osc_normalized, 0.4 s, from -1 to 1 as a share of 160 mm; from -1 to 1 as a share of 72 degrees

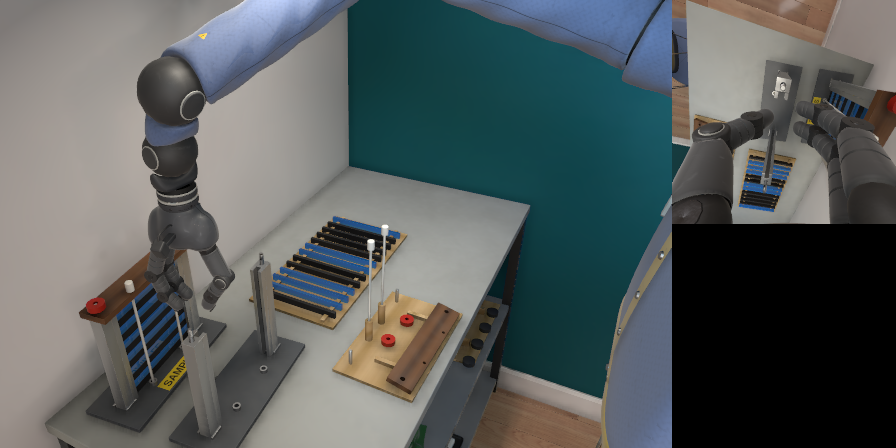R 797 74 305, 1 1 -100, 98 21 1, 27, tips 0 -25 176, 15 24 178, -15 23 178. Base. Camera 217 637 907, 41 -75 -52, -88 -47 -2

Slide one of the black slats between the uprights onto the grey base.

[0.242, -0.585, -0.166, -0.009, 0.011, 0.362, 0.83, 0.000, 0.054, -0.013, 0.000, -0.043, -0.006, 0.000, -0.046, -0.012, 0.000, 0.000, 0.000]
